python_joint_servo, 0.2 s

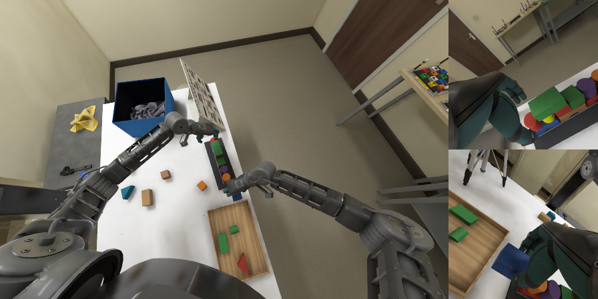R joints 56 34 -97 103 -90 51 116, 303 -13 156, -1 -1 -100, -55 84 0, 38, tips 15 20 124, 24 73 125, 6 73 125, -10 42 56. L joints 16 39 -30 99 59 -60 -30, 507 196 195, 0 0 -100, -59 81 -1, 62, tips 15 -8 124, 24 -85 126, 7 -85 125, -10 -40 66. Torso joints 505. Base. Head 17 69. Camera 214 17 903, 35 11 -93, 30 -95 0
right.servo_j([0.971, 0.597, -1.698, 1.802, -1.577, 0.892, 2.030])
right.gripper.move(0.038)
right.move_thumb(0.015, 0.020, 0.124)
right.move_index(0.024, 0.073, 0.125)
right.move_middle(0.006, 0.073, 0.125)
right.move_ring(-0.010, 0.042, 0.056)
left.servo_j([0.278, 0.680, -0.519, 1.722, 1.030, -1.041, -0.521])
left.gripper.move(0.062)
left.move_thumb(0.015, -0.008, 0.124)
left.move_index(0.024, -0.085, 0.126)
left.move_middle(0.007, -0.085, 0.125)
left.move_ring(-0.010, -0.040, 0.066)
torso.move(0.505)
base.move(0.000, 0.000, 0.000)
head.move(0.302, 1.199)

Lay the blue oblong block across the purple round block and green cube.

right.servo_j([1.018, 0.497, -1.650, 1.703, -1.510, 0.962, 2.014])
right.gripper.move(0.022)
right.move_thumb(0.018, 0.053, 0.115)
right.move_index(0.022, 0.056, 0.121)
right.move_middle(0.005, 0.058, 0.120)
left.servo_j([0.278, 0.680, -0.518, 1.721, 1.031, -1.041, -0.522])
left.move_thumb(0.015, -0.007, 0.124)
left.move_index(0.024, -0.086, 0.125)
left.move_ring(-0.010, -0.040, 0.065)
